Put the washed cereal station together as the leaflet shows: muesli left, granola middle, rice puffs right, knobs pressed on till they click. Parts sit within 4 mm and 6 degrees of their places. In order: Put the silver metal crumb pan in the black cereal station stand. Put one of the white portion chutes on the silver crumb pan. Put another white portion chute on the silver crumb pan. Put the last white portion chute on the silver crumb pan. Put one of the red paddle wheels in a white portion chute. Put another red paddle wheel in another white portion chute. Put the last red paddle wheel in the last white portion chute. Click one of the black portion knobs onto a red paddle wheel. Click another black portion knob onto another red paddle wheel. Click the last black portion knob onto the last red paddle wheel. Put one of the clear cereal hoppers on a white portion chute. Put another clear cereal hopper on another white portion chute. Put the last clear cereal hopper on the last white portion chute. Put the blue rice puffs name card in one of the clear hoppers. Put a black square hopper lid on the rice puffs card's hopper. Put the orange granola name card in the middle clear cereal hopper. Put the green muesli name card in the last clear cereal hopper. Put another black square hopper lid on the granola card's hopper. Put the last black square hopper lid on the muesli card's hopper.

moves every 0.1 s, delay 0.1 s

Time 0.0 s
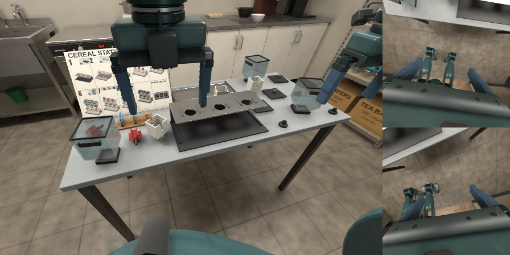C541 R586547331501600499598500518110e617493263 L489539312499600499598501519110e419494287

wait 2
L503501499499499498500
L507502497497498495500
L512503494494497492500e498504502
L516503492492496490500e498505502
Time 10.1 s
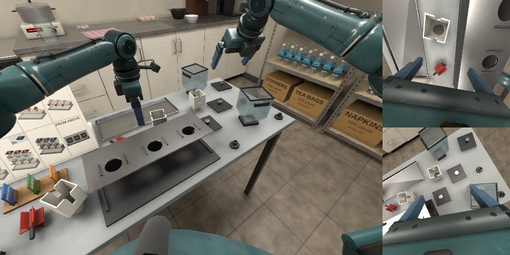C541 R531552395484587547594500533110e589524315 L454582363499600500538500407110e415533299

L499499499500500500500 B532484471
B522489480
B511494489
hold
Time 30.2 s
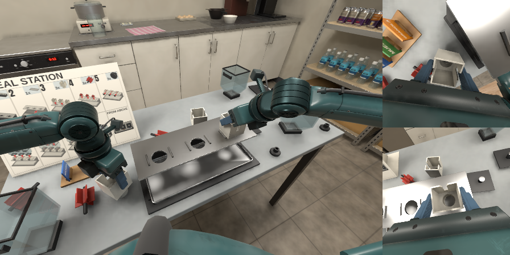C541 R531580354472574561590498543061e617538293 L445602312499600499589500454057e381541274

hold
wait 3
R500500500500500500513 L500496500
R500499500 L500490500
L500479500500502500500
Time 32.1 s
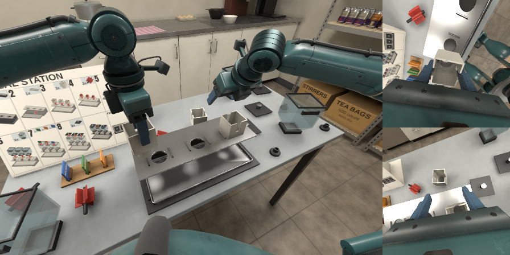C541 R521568367479584550593501537074e601531309 L470567323498600498552499414055e403524293

R472526533485508495500 L510512505501506499500
R478534527487507495500 L503507501500503500500
R484535520490506495500 L501503500500501500500
R490529513493505496500
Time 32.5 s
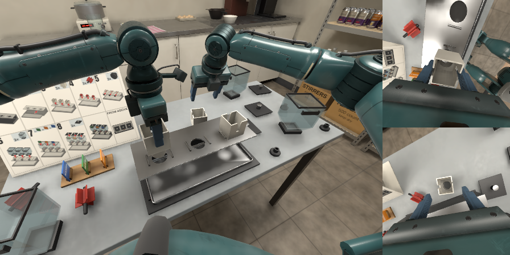C541 R509577381490594533597501526074e577532321 L476572326499600498543499410055e409526296

R494519508495503498500
R498510504
hold
hold
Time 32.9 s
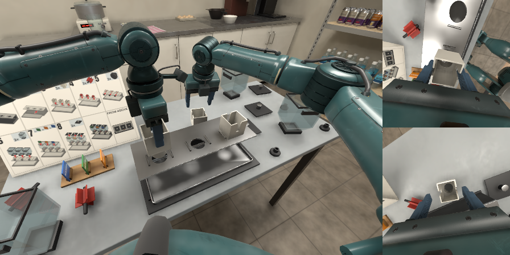C541 R506586384496597525598499521074e567535324 L476572326499600499542499409055e409526296

hold
hold
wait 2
R500508500500500499500 L499503499
R501515500 L499506498500500501500
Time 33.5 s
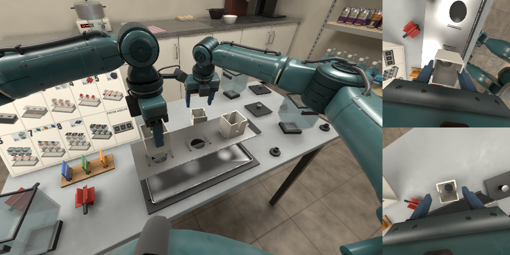C541 R506586385495596526598499521074e568535324 L476572326499600499543499410055e408526296

R501523500500500499500 L500509498
R502525501e500507500 L501510499
R501525501e499509500 L500512499
R501521500e501509499 L499514500
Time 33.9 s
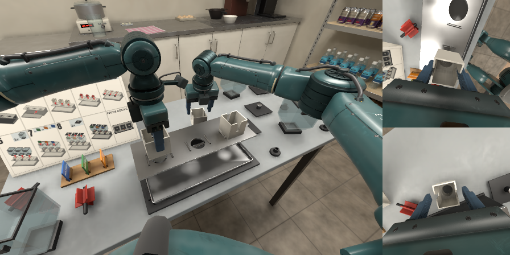C541 R506595385497597526598498521074e567538324 L476576325498600499542500409055e408528296

R500516500 L499516500
R500511500501500500477 L499520500
R500507501 L499522500
L497522500
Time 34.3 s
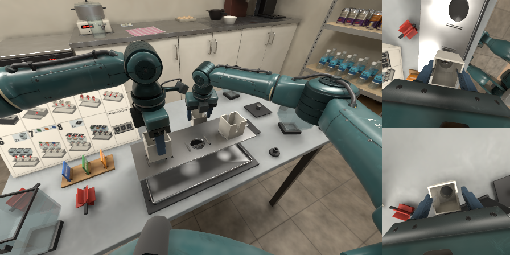C541 R506602385497596527598498521066e567542324 L477579326498600500542500409056e408530297

hold
hold
R499500501
R499500501499500500495
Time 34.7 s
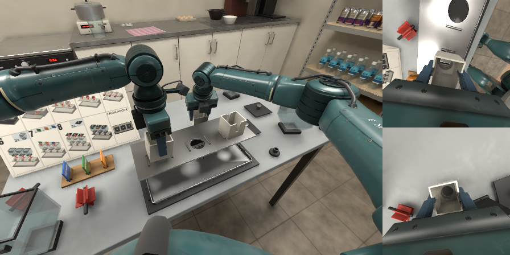C541 R507602385497596527598498521055e567543324 L477581326499600500542500409056e408531297

hold
hold
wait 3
R498501502
hold
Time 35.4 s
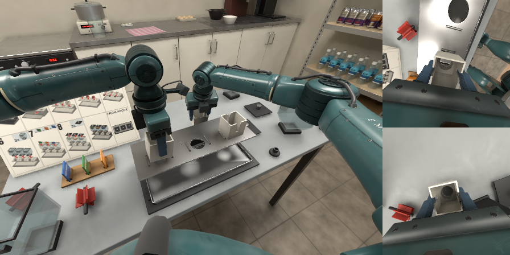C541 R506602385496596526598498521055e567543324 L477581326499600500542500409056e408531297

hold
hold
R499496500 L494513498
R499491500 L494511498
R499479500 L494506498
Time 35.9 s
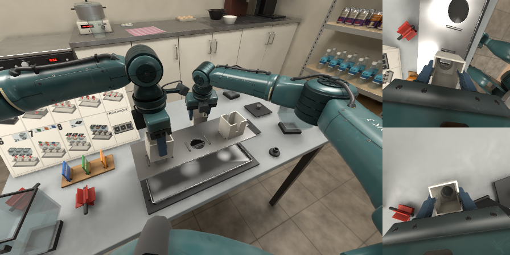C541 R506602385496596526598498521055e566542324 L477581326499600500542500409055e408531297

R499468500 L494501498
R499456499 L494494498500500501500
R500446497499500499500e500473499 L495488499500500500500
R500438496e497468499 L496484499502500497500e493491495
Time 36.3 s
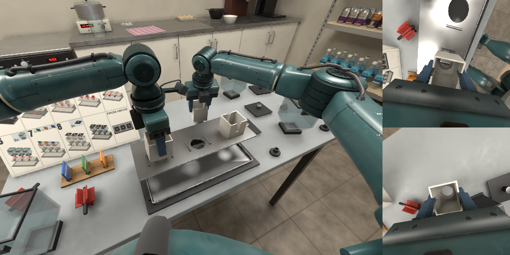C541 R506589385496596526598498521055e567537323 L477580325501600500542500409056e407531295

R500437495499500500500e496469498 L498486499503500494500
R502439493498500500500e495469497 L500490500504500493500
R506445489 L500496500503500494500
R513456481 L500498500501500496500
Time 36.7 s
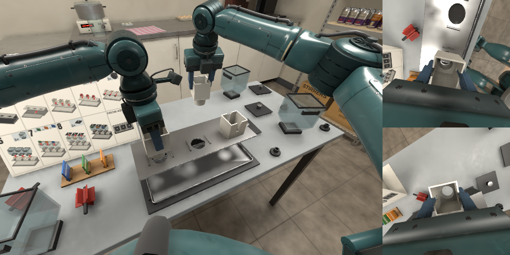C541 R507563383497597524598498521055e566523323 L476574325508600504542500409055e403528293

R521468471499501500500 L500499500500500498500
R529483460498501499500
R535494452
R538501448498500499500e553504479
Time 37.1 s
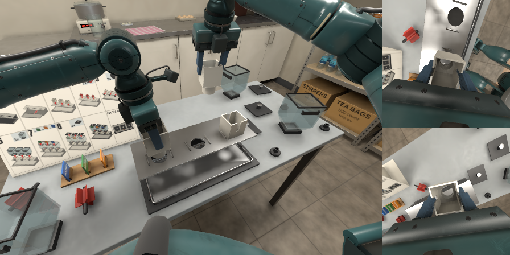C541 R515548371498597523598497520055e576517319 L476573325512599505542499409055e401529292

R539503446e550504476
R538508446497500500500e548508473
R538513447e545511470
R538518449497501499500
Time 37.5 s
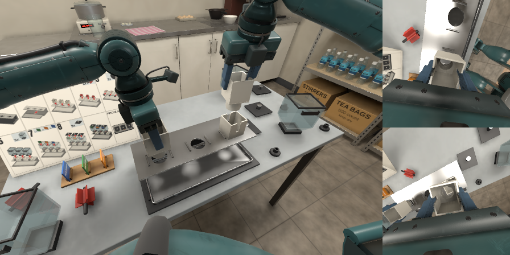C541 R531549349498598522598497520055e598520309 L476574325512599505543499409055e401529292

R537520450
R533520455
R528518460498500500500
R520514471
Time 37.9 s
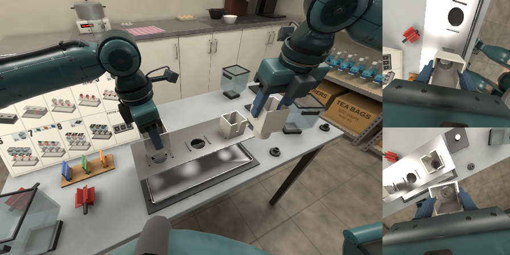C541 R546556329499598520598497520055e615526295 L476574325511599505543499409055e401529292

R513509481
R506504492
hold
R500501500
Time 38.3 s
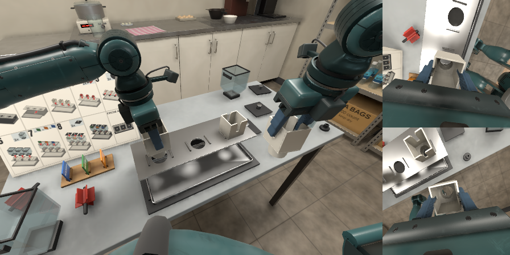C541 R552560320499598518598498520055e621529286 L476574325511599505543500410055e401529292

hold
hold
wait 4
R501499499
hold
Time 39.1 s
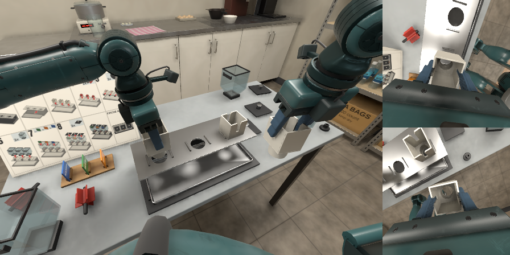C541 R552561320499598518598498520055e621529286 L476574325511599505543500409055e401529292

hold
hold
L500502500500500501500
L501504500499500502500
L501507499499500502500
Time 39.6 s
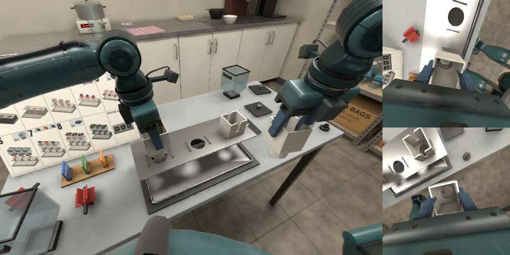C541 R552560320499598518598498520055e621529286 L476574325511599505543500409055e401529292

L501509499499500502500
L500509499
L500509500
L500511500
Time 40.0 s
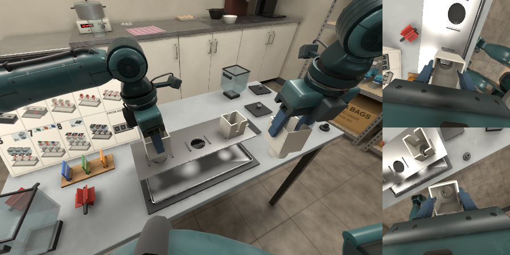C541 R552560320499598518598498520055e621529286 L476577325508600503543500410055e403530293

L500513500
L500514500
L499514500
L499511500
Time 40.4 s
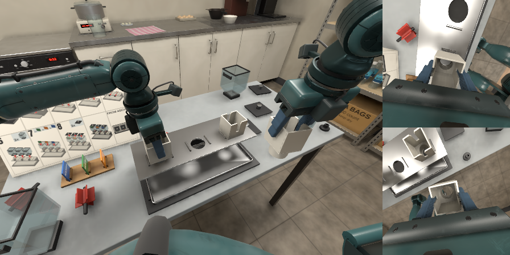C541 R552560320499598518598498520055e621529286 L476582325508600504543500409055e403533293

L500507500
hold
hold
L500502500500500500512
